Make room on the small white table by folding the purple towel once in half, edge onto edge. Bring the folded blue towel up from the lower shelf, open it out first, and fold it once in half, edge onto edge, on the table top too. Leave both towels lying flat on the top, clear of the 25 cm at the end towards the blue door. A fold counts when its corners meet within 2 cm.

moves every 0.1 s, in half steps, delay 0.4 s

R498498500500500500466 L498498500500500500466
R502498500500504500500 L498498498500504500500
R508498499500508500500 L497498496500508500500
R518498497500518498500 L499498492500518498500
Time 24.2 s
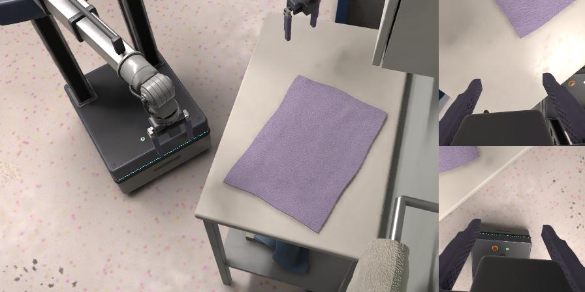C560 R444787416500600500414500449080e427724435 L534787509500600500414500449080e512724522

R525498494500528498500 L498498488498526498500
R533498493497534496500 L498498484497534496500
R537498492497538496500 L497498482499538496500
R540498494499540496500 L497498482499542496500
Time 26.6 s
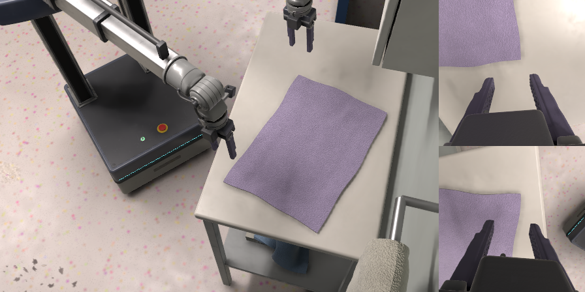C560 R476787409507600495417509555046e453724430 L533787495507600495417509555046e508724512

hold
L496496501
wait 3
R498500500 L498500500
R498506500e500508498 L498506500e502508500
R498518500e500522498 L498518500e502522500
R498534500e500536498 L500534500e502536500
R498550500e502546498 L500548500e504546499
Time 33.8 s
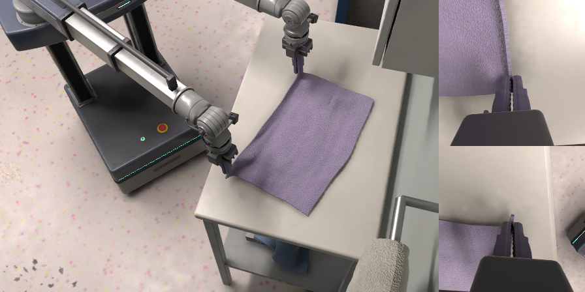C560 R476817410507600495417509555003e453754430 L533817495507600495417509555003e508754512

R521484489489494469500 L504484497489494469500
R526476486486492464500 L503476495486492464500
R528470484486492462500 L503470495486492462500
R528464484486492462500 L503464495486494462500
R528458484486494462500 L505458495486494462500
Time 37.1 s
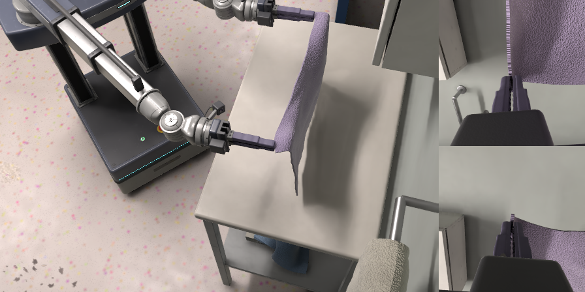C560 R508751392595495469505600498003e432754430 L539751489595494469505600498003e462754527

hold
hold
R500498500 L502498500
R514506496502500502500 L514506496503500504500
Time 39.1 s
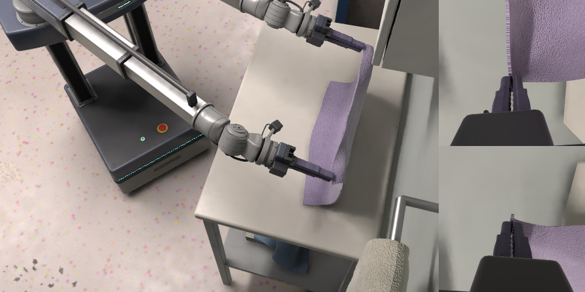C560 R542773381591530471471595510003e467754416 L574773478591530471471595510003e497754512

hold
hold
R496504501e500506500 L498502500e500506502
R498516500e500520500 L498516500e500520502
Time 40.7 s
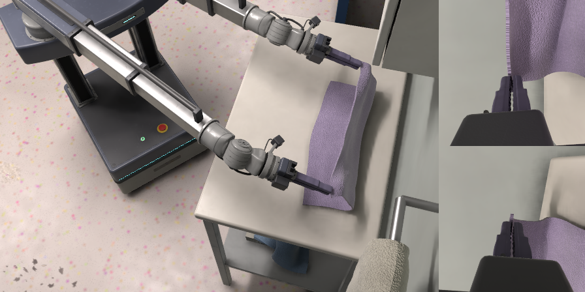C560 R542794381590532471470595510003e467775417 L574794479590532471470595510003e497775512

hold
hold
hold
hold
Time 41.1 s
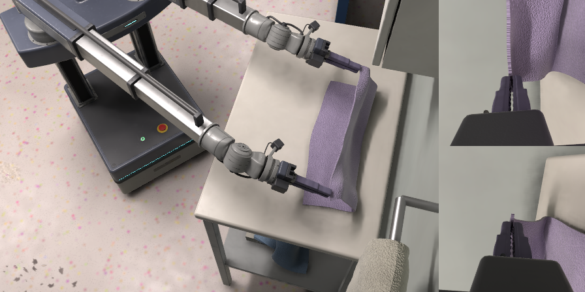C560 R542796381590531471470595509003e467776417 L574795478591531471471595510003e497776512

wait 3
R495496509 L498498510
R493498521 L495500521
R486500541500500502500 L486502541500500502500
R477506550501500504500 L477506552501500504500
R466514545503500510500 L467514547501500510500
R462524532504500512500 L462524532504500512500
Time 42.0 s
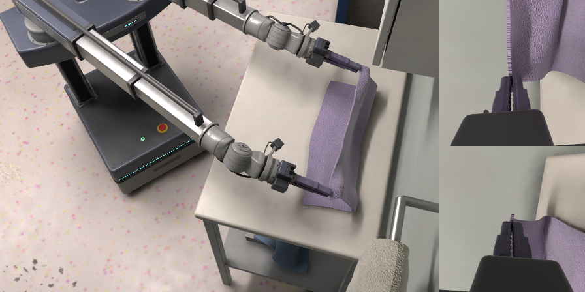C560 R542796383591531471471595510003e467776418 L573796480591531471471595510003e497776514

R468524515504500512500 L468524515504500512500
R479516505503500510500 L479516505503500508500
R488508500 L488508502
R494502499 L494502501500500502500
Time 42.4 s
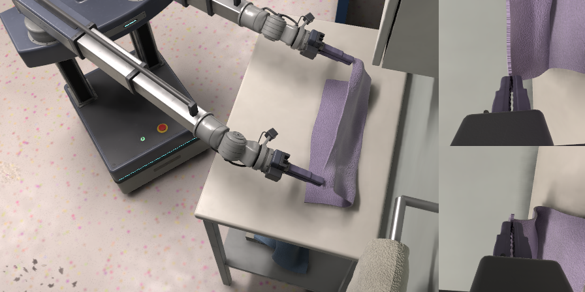C560 R537798391589536471466593511003e462776426 L568798488589536471466593511003e492776521

hold
R498498500
hold
hold
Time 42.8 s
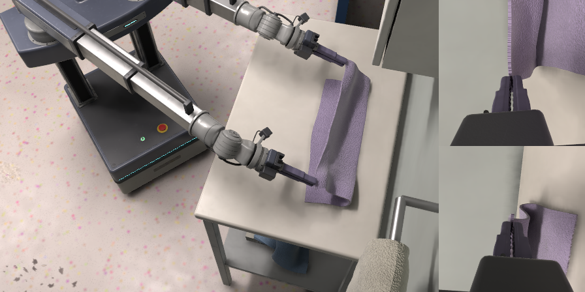C560 R534801392587540472462592512003e460776426 L565801489587539472462592512003e491776522

hold
L498498500
hold
R498498500 L496500501
R496502501500500502500 L490504501500500502500
R492510501501500506500 L482510503503500506500
R486520502504500512500 L468520503503500510500
R482530503504500516500 L458530502504500516500
R484540500507500521500 L456540505507500521500
R486546502508500525500 L466546503508500525500
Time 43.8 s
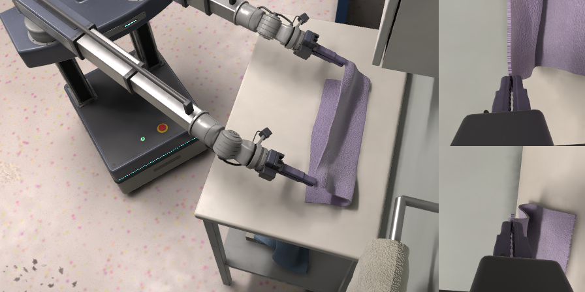C560 R534801392587540472462592512003e461776426 L565801489587540471462592512003e490776522

R492548501508500527500 L480548503508500525500
R496546503508500527500 L492548501508500525500
R500542500508500525500 L498542502508500523500
R500534500507500521500 L500536500507500521500
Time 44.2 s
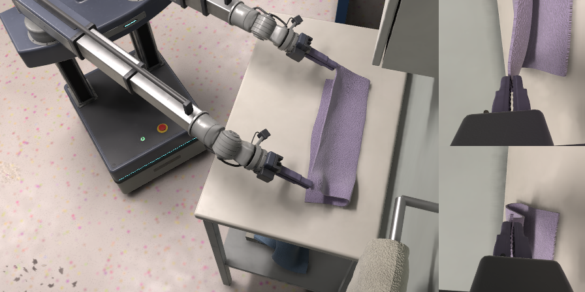C560 R531807392583549473454587515003e461776426 L558807490583549473453587515003e487776522

R498522500506500515500 L498524500504500516500
R498512502503500510500 L498514500503500510500
R498504502
hold
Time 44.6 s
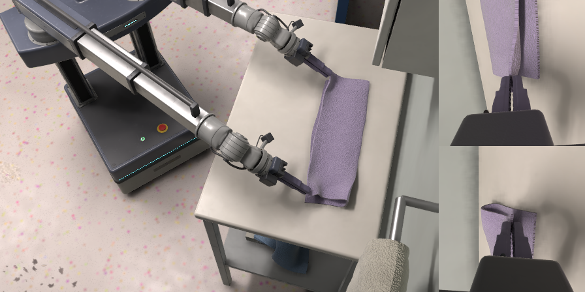C560 R531817392572565476438576520003e467776423 L556817490573564476439576520003e491776520

hold
hold
hold
R498498500500500500521 L498498500500500500521
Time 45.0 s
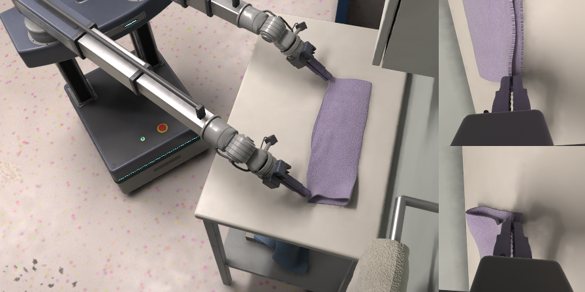C560 R531819392569569478434572521003e469776423 L556819490569569478434572521003e493776519

hold
hold
hold
hold
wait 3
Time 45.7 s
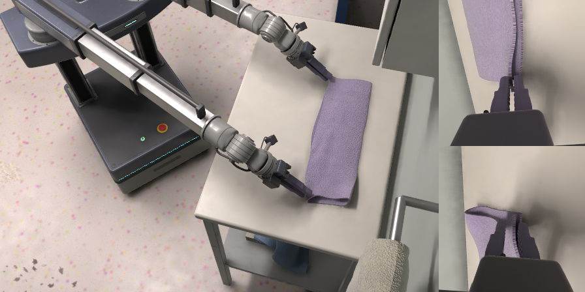C560 R530820392569569478434572521024e469776422 L556820490569569478434572521014e493776519

hold
hold
R496496501
R488492504500500498500 L488494504500500498500
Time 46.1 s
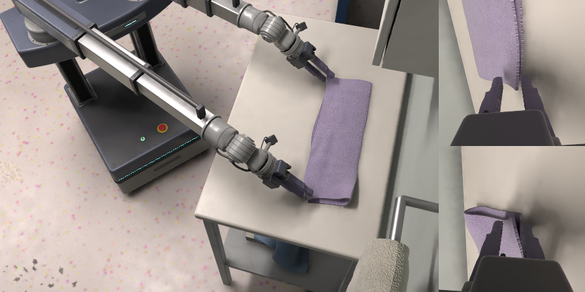C560 R530820392569569478434572521024e469776422 L556820490569569478434572521024e493776519

R475488508499500494500 L473488508499500494500
R452480515497500490500 L450480516497500490500
R433474522496500486500 L433474522496500486500
R423472524496500484500 L425472525494498485500
R429472523496500486500 L430472521496500486500
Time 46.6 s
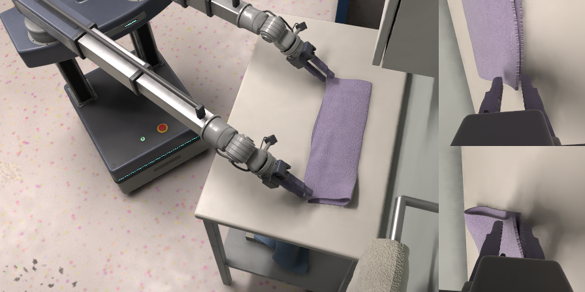C560 R530819392569569478434572521024e468776423 L556820490569569478434572521024e492776519

R450480516497500490500 L448480516497500490500
R469486511497500494500 L467486509497500492500
R484492504499500496500 L484492504
L494496501500500498500
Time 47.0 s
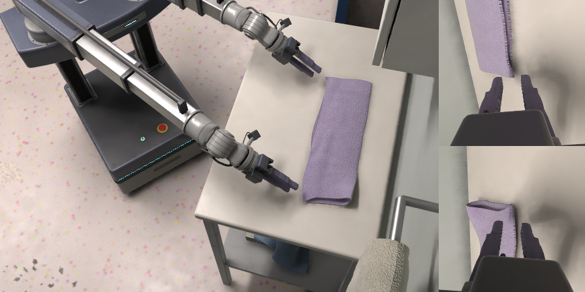C560 R517815396575562476441578519024e450776429 L543815494575562476441578519024e475776526

hold
hold
hold
hold
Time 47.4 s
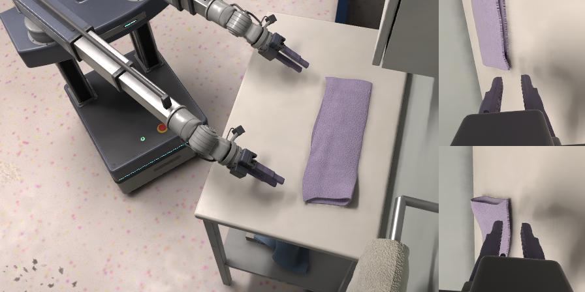C560 R512813398577559475444581518024e445776431 L537813496577559475444581518024e470776528

L500498502
L500498502500500500500
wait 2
R494498501 L504496489500500500476
R486498504 L514496474
R473498508 L529494447498502498500
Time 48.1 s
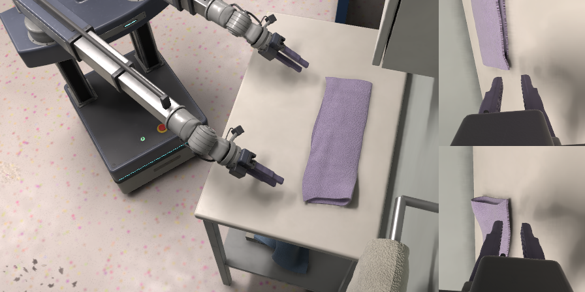C560 R511813398577559475444581518024e445776431 L537813496577559475444581518024e470776528

R464500514 L537492426497504496500
R454500517500500502500 L543492411
R448500520 L544492404500504498500
R443500523 L544492402500504498500
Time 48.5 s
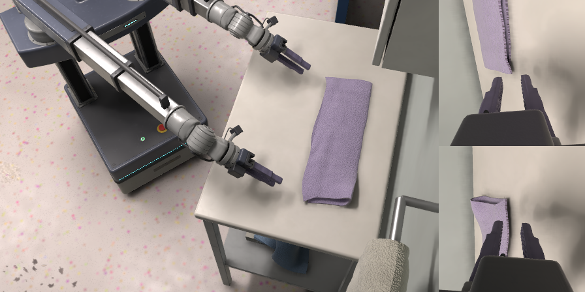C560 R509813399577559475444581518024e443776432 L540813491577558475444581518016e473776524

R439502523500500502500 L540494401500506498500
R437504526501500504500 L538498401500506500500
R433504526 L538498401500506500500
R431506528501500504500 L536500400500506502500
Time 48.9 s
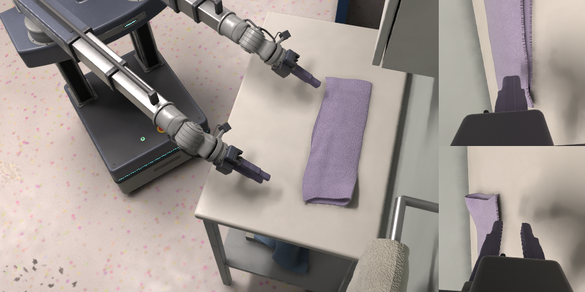C560 R500813403577559475443580518024e434776436 L548812473578557472446582519000e482776508

R427506529503500504500 L536502400502506502500
R424510532503500508500 L532504400503506504500
R418514532503500508500 L527506399505508503500
R415518537504500512500 L523510395503508506500
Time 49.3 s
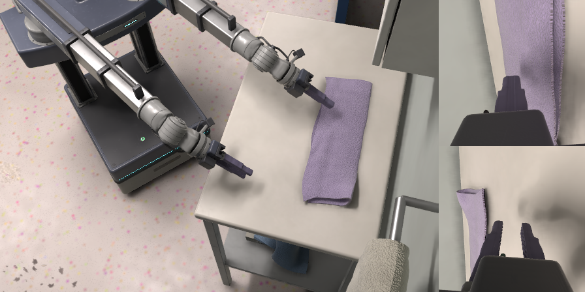C560 R487814408575561476442579519024e423776441 L556812454576557470447582521000e491776491

R411520540504500512500 L517512396503508508500
R408520544504500514500 L507520398504506514500
R408520546504500514500 L500526403505504518500
R419518540504500514500 L494530418507502519500
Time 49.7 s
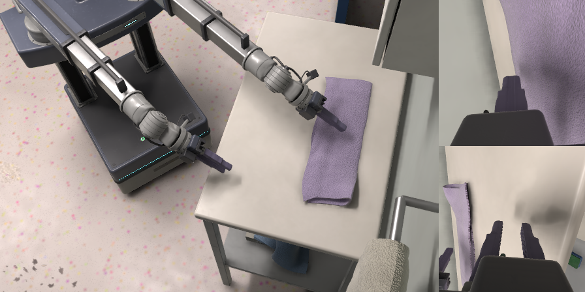C560 R474817413572565477438576520024e414776446 L561813436574559468446580525000e498776478

R434516534503500510500 L488530431509500517500
R461510522501500506500 L483520438506500511500
L481506438
L478498437500500502500
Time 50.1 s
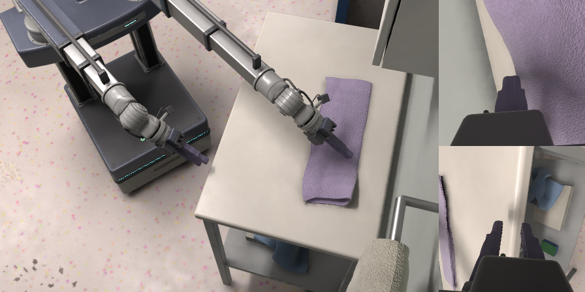C560 R457821421566572478432570522024e401776454 L563818417567567467440574529000e505776459

L480496436
L483496440
L484496448
L487494466500500498500
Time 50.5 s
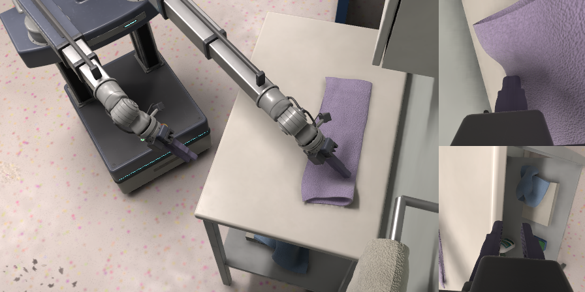C560 R450823425564574479429567523024e395776458 L559822404562572470435569532000e506776445

L491490483497500496500
L496478501495500491500
L498468514492500485500
L499460522491500481500
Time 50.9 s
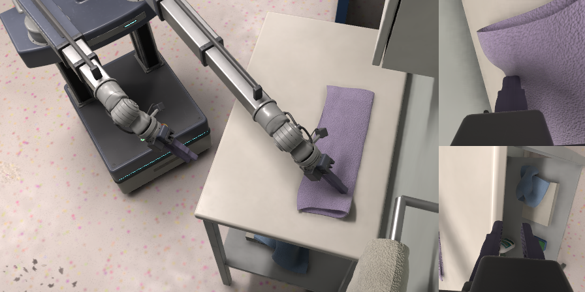C560 R450823425564574479429567523024e395776458 L556822392563572470435569531000e503776432

L500460524491500481500
L500468516494500485500
L500478510495500491500
hold
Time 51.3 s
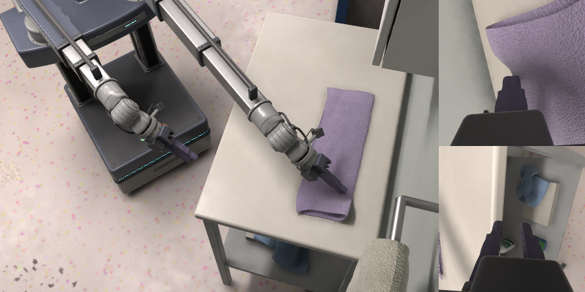C560 R450823425564574479429567523024e395776458 L556817394568565467441576528000e499776436

hold
hold
hold
hold
